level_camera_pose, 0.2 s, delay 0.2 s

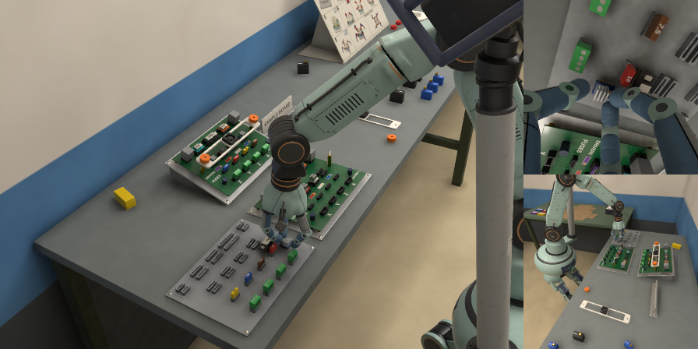R 0 788 861, -8 100 6, -79 -10 60, 15, tips 0 -32 146, 7 3 146, -7 3 146. Base. Camera 820, -3 59 81, 100 6 0
R500697465492600506421490560015t500500500i500500500m500500500 B500500500

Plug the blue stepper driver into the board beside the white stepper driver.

R500698465492600506421490560010t500505500i497499500m503499500
